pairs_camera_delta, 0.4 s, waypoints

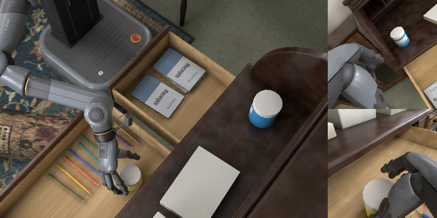R -105 196 1375, 54 51 67, -34 86 -38, 96, tips 17 -10 123, 29 105 124, 6 106 125, -18 102 121. L 82 -375 1236, 1 41 91, -77 -58 27, 96, tips 17 13 122, 29 -106 123, 6 -107 125, -18 -107 121. Camera 1417, -1 -41 -91

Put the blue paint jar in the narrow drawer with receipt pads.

R: position x=+70 y=-112 z=-85 rotation rx=+0.2 ry=-4.1 rz=-8.7 thumb thumb_x=+0 thumb_y=-3 thumb_z=-1 index index_x=+0 index_y=+1 index_z=+0 middle middle_x=+0 middle_y=+1 middle_z=+0 ring ring_x=-1 ring_y=+5 ring_z=+0 | L: position x=+0 y=+0 z=+0
